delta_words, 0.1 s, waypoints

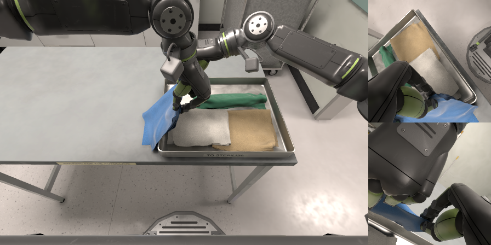R -10 347 394, -44 90 2, -90 -44 1, 0, tips 15 35 125, 23 49 125, 7 51 127, -10 43 56, -22 42 51. L -8 350 287, -42 91 0, -91 -42 1, 0, tips 13 -36 125, 17 -51 126, 6 -50 126, -10 -43 56, -22 -42 51. Base. Head 0 55. Camera 1327, 0 82 57, 100 0 0

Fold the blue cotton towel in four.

R right 37 down 21 tipright 3t504533485i495485493m497484490r500500500l501499500 L right 36 down 21 near 1 tipright 3t506468485i503514494m499515491r500500500l501502502 B500501500 E500499
